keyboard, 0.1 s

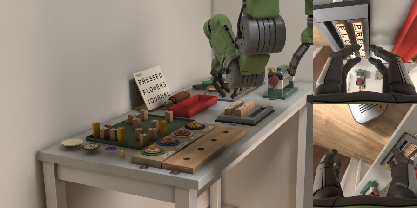R 515 321 1711, 0 100 0, -100 0 5, 126, tips 18 -74 147, 18 74 147, -18 74 147, -18 -74 147. L 251 409 1817, 20 94 28, -81 0 59, 20, tips 18 18 147, 18 -18 147, -18 -18 147, -18 18 147. Base. Camera 497, -1 24 97, 100 3 0

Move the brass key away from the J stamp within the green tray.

L> a26 s13 e1
